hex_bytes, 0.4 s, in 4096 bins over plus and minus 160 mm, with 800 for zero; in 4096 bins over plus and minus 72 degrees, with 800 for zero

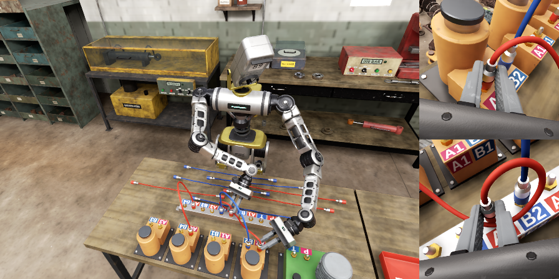R 54 964 680, -47 61 -64, -81 0 59, 16. L 160 932 486, -88 38 -29, -32 0 95, 16. Base. Camera 1838, -3 62 79, 100 6 0

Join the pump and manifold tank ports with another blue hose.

800800800800800800BC17FD7FE803800800800BC3800800800
